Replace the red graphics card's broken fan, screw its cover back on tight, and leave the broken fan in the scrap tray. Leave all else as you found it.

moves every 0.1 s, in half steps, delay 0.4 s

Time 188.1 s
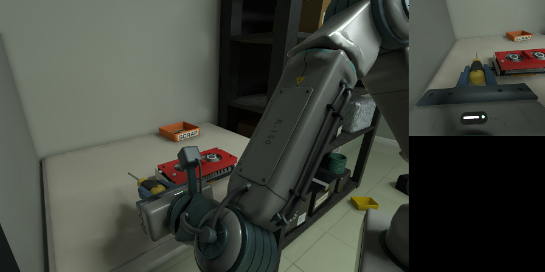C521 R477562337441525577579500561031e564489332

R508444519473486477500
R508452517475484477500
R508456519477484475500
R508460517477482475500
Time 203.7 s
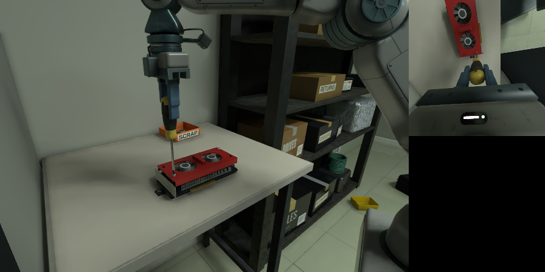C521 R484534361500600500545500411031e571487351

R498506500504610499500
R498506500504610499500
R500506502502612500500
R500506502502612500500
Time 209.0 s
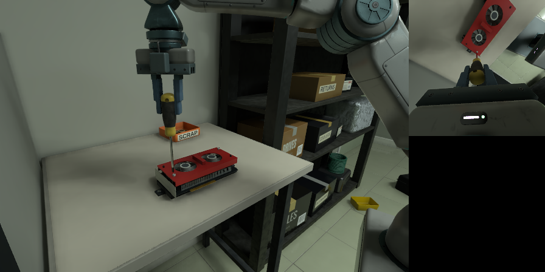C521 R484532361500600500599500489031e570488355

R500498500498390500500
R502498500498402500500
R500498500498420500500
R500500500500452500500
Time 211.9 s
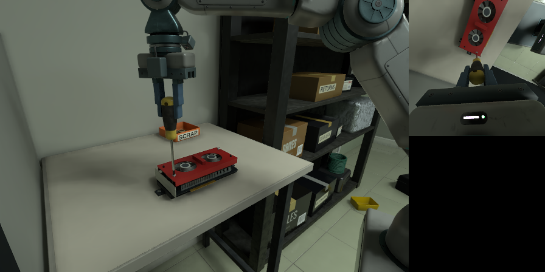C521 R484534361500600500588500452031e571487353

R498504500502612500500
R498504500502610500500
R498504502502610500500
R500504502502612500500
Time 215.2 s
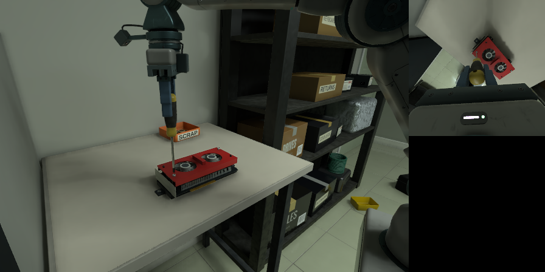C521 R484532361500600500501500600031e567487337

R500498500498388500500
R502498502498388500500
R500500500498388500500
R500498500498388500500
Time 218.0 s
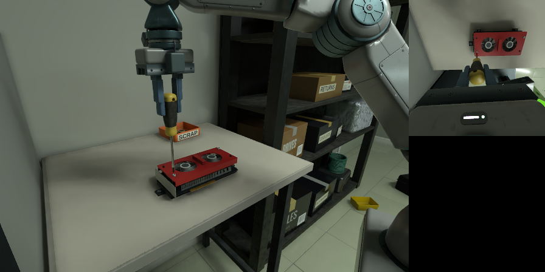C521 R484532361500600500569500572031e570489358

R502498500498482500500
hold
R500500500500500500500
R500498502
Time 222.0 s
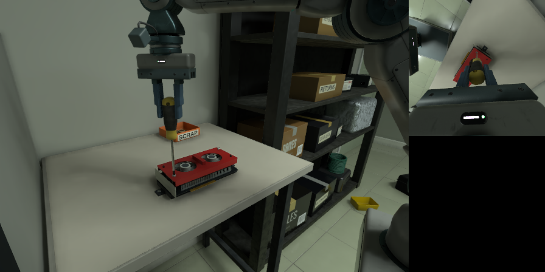C521 R484534361500600499406500533031e569486341

R502504502502598498500
R500504502502584498500
R500504500502564498500
R500504498502546498500
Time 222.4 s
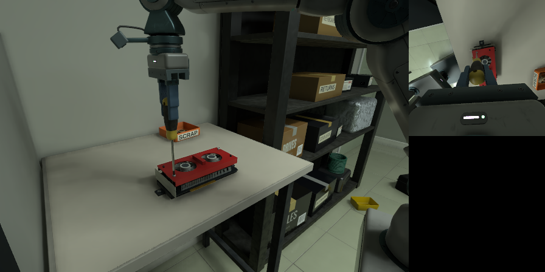C521 R484534361500600500457500590031e568486338

R500504500502526500500
hold
hold
R500504500
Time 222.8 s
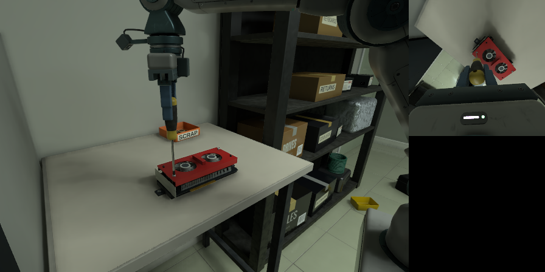C521 R484534361500600500510500600031e567486336

hold
R500496498500498498500
R500490498500494498500
R500486500500482500500
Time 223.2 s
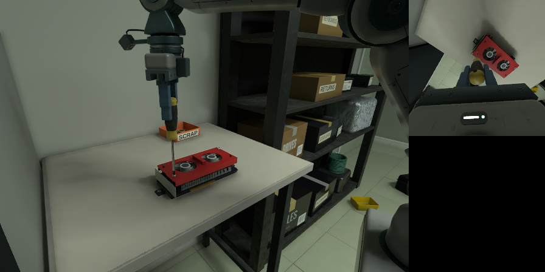C521 R484534361499600500517500598031e567486335

R501488504500468500500
R501494506498448500500
R500498502498430500500
R500498500498410502500
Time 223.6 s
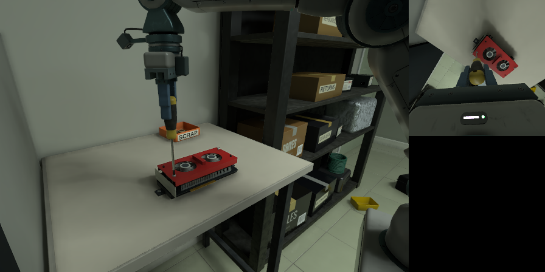C521 R484533361500600500514500599031e567487335

R500498500498396502500
R500500500498390500500
R502498500498388500500
R500498500498388500500
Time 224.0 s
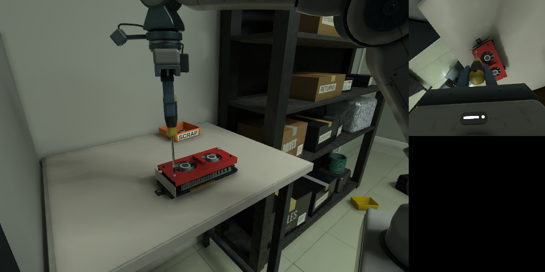C521 R484532362500600500473500596031e567487337

R500498500498388500500
R500500500498388500500
R500500500498388502500
R502498500498388502500
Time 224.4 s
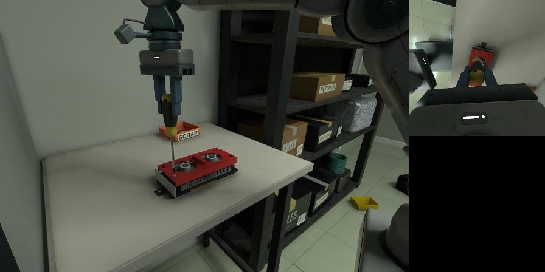C521 R484533362500600500412500548031e568486340

R502498500500388500500
R500498500500388500500
R500500500498388500500
R500498502498388500500
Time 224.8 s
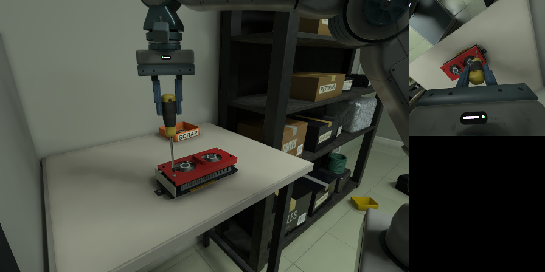C521 R484533362500600500405500470031e569486343

R500498500498388500500
R500498500498388500500
R502500500498388500500
R502500500498388500500e505504522
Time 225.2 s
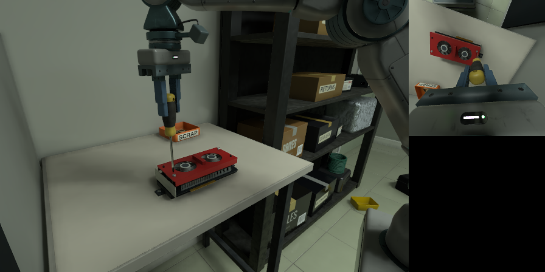C521 R484533362500600500456500410031e569486346

R500498500498388502500
R500498500498388502500
R500498500500388500500
R500500500500388500500
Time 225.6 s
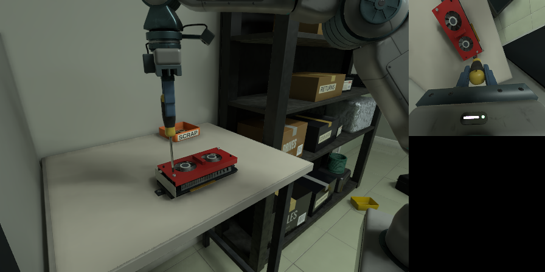C521 R484533362500600500535500406031e570487349

R500498500498388500500
R502498500498388500500
R500498500498388500500
R500500500498388500500
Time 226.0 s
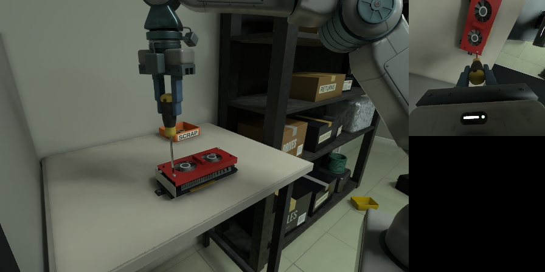C521 R484533362500600500592500461031e570488353

R500498500498388502500
R502498500498388502500
R502498500498390500500
R500500500498400500500
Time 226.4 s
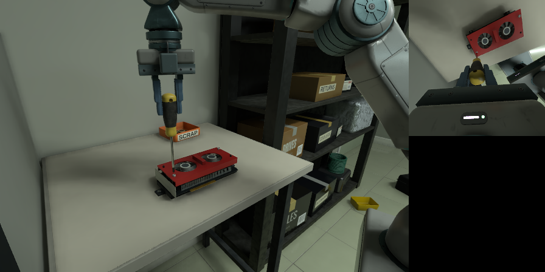C521 R484533362500600500592500539031e570489357

R500498500498418500500
R500498502500452500500e498508514
R500498500500482500500
hold
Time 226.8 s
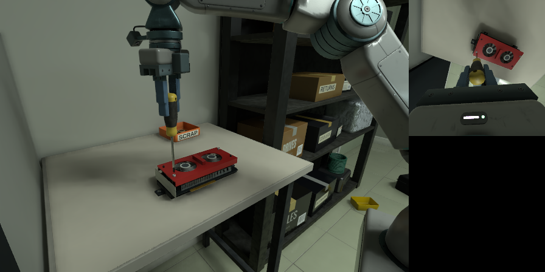C521 R484533361500600500536500593031e571490360

hold
R499502496
R499506496
R501510496
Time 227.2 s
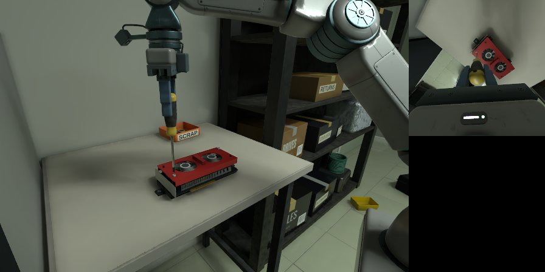C521 R484533362500600500507500600031e570491363

R502514500500502500500
R502510500500514500500
R502504500500532500500
R500504500500552500500
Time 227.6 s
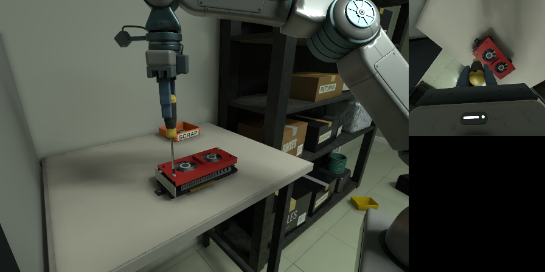C521 R484534361500600500507500600031e570491363

R500504500500570498500
R500504498500590498500
R500504498500604498500
R500504498500610500500
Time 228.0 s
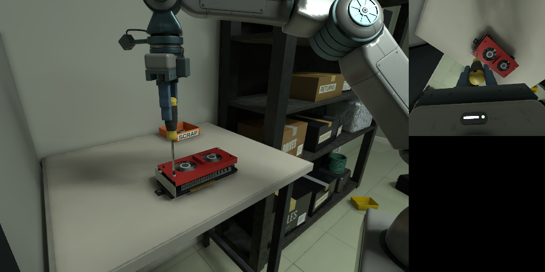C521 R484535361499600500522500597031e571490363

R500504498500610500500
R500504498500610500500
R500504498500612498500
R498504498500612498500
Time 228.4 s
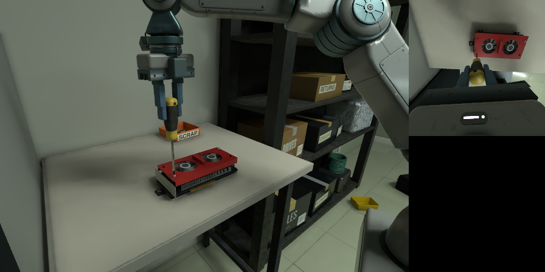C521 R484535361500600500577500563031e571489360

R498504498500612500500
R500504498500612500500
R500504500500612500500
R498504498500610500500
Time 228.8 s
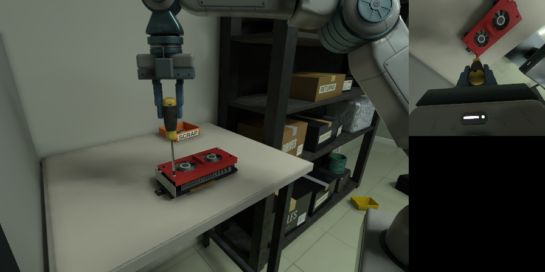C521 R484535361500600500599500490031e571488356

R498504500500610500500
R498504500502612500500
R498504500502612500500
R498504500502612500500
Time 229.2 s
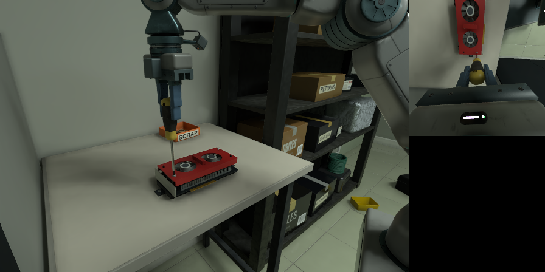C521 R484535361500600500562500422031e571487352

R500504500502612500500
R500504500502612500500
R500504500502610500500
R498504500502610500500
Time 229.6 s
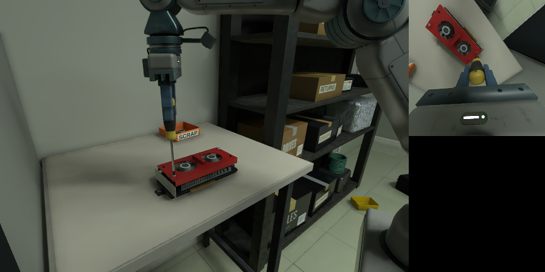C521 R484535361501600500488500401031e570486348

R500504500502612500500
R500504500502612500500
R500504502502612500500
R498504500502612498500
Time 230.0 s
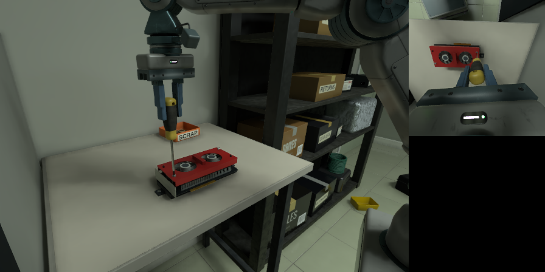C521 R484535361500600500421500438031e570486345

R500504502502612498500
R500504500502612500500
R502504500502612500500
R500504500502612498500
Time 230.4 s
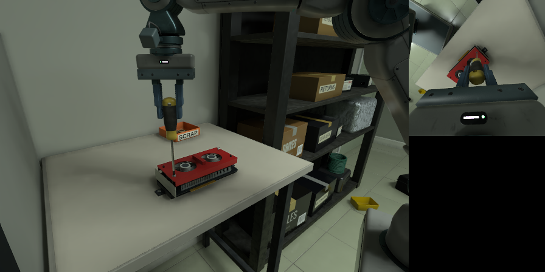C521 R484535361500600500401500513031e569486342

R500504500502610498500
R500504500502600498500
R500504500500586498500
R500504500500558498500
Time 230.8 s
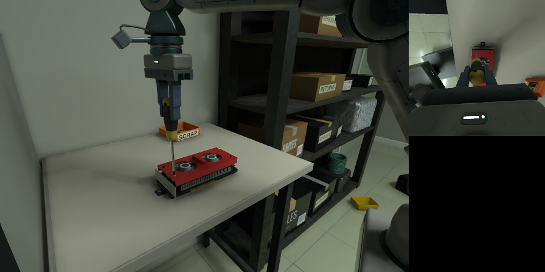C521 R484535361499600500439500580031e569486339

R502504500500532500500
R502504500500520500500
R500504500500518498500
R500504500500518498500
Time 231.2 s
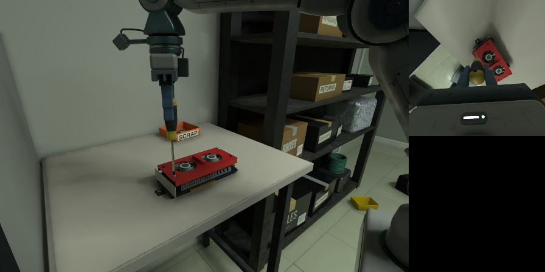C521 R484535361500600500499500600031e568486336

R500504500500518498500
hold
hold
hold
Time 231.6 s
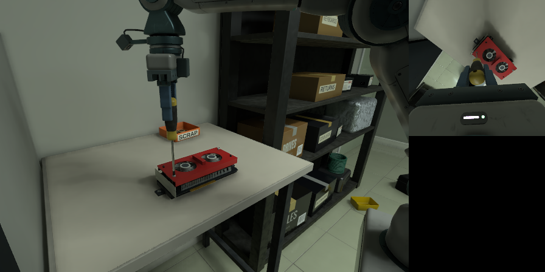C521 R484535361500600501511499599031e568486335

R500498502498502500500
R500492502498498500500
R500486502
R500484500500494500500
R502482502500476500500
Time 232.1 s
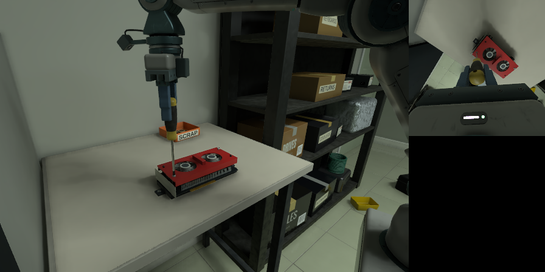C521 R484535361500600501515499599031e567487335

R502478504500452500500
R505476505500424500500
R507480509498402500500
R517486520498392500500
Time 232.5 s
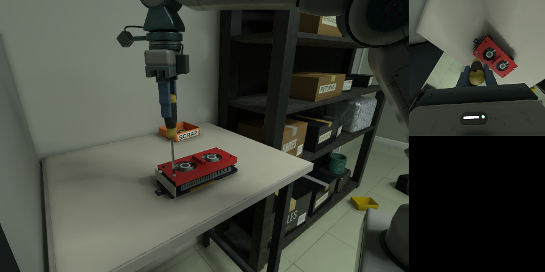C521 R484533361500600500513500599031e567487336

R526492533498390500500
R531496536498390500500
R531498538498390500500
R531496538498390500500
